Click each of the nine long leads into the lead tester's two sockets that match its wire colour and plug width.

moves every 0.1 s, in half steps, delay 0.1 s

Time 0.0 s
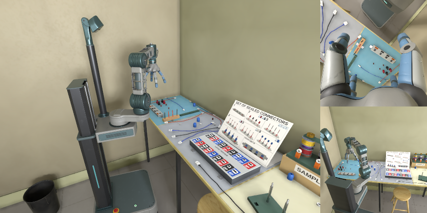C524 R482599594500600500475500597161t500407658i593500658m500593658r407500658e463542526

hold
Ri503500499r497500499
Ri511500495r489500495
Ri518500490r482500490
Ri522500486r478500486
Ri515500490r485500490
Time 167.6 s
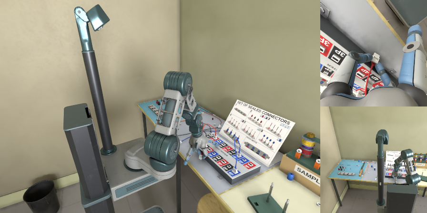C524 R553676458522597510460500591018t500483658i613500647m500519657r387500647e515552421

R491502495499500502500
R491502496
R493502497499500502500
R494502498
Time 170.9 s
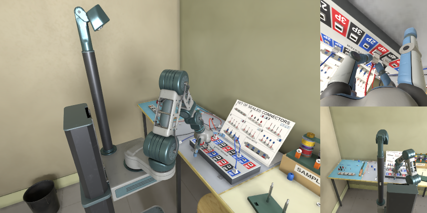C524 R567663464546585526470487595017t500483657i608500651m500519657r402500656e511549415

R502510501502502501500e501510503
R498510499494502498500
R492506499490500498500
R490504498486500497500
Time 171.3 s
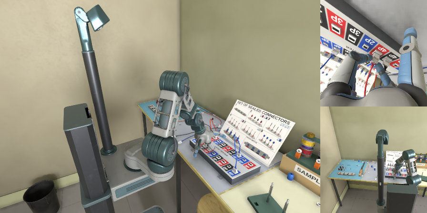C524 R567664464546585526471487595017t500483657i608500651m500519657r402500656e511550416

R490504498486500497500
R492504499490500498500
hold
hold
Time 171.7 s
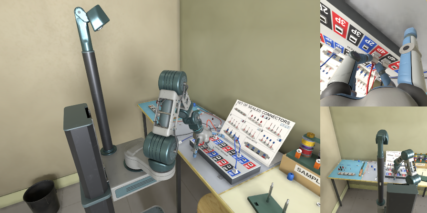C524 R566664464548586520471493596017t500483657i608500651m500519657r402500656e510550418

Rt500509496i502500498m500488495r499500499
R499504497t500516492i504500497m500477488r496500498
R499510497t500523486i503500498m500467479r497500498
R500516496t500523486i501500500m500467478r500500499
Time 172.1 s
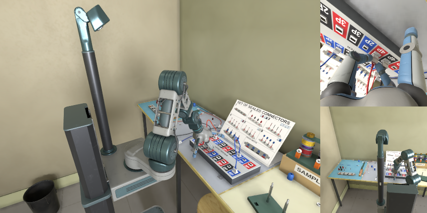C524 R566664464548585520471494596015t500484657i611500649m500518657r400500655e510550418

R500522496i497500502m500467478r502500501
R500528496i498500501
Rr502500501
Ri498500501
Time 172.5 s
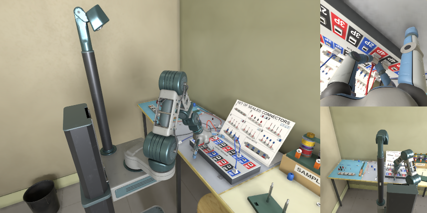C524 R566666464548585521471493595014t500485657i609500650m500518656r401500655e511551419

Ri495500503
Ri494500503
hold
R499512497i496500502
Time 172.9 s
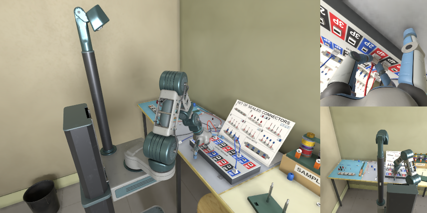C524 R566666464548585521470493595014t500485657i604500653m500518656r402500656e511551419

R499506497i495500503
R499504497t500512494i498500501m500482491
R499504497t500500499i502500499m500499500
Rt500498500m500502500
